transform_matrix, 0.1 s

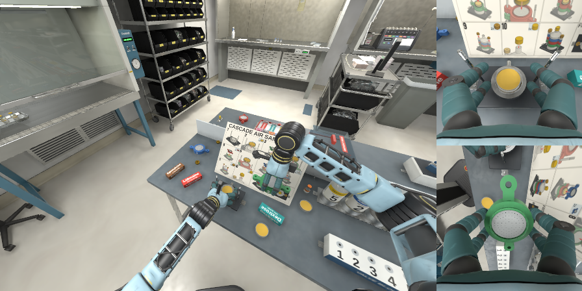R 434 -242 219, 0 0 -100, 84 -54 0, 64, tips 19 -41 131, 19 40 131, -19 40 131, -19 -41 131. L 503 -85 78, 70 -49 -52, -58 -82 0, 66, tips 19 41 131, 19 -41 131, -19 -41 131, -19 40 131. Base. Camera 136 -11 698, 73 -7 -68, -10 -100 0
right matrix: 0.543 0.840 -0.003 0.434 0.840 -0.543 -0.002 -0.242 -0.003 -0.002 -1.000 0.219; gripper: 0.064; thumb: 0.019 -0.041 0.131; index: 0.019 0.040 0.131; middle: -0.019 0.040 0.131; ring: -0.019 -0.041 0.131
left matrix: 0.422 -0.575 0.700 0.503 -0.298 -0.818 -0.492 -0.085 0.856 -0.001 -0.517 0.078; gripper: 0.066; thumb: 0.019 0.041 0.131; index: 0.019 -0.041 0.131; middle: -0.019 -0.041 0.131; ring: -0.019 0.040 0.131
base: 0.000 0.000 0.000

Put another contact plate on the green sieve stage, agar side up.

right matrix: 0.558 0.830 0.005 0.461 0.830 -0.558 -0.002 -0.189 0.001 0.005 -1.000 0.203; gripper: 0.049; thumb: 0.018 -0.025 0.130; index: 0.021 0.014 0.126; middle: -0.017 0.013 0.126; ring: -0.017 -0.014 0.126
left matrix: 0.401 -0.631 0.664 0.458 -0.328 -0.776 -0.539 -0.086 0.855 -0.001 -0.518 0.092; gripper: 0.068; thumb: 0.019 0.042 0.131; index: 0.019 -0.042 0.131; middle: -0.019 -0.042 0.131; ring: -0.019 0.042 0.131
